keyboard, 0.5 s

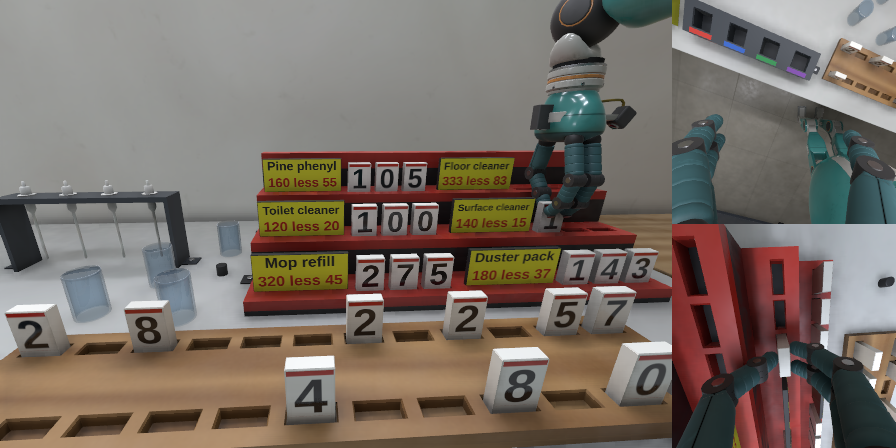R 309 105 418, 1 100 -5, 6 -5 -100, 11, tips 0 -14 145, 12 14 147, -12 14 147. L -390 -79 29, 0 100 0, 93 0 36, 126, tips 0 75 145, 12 -74 147, -12 -74 147. Base. Head -21 18. Camera 216, 0 31 95, 100 0 0

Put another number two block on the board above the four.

R> a36 r39 s32 z14 thumb 0 -6 0 index 0 6 0 middle 0 5 0
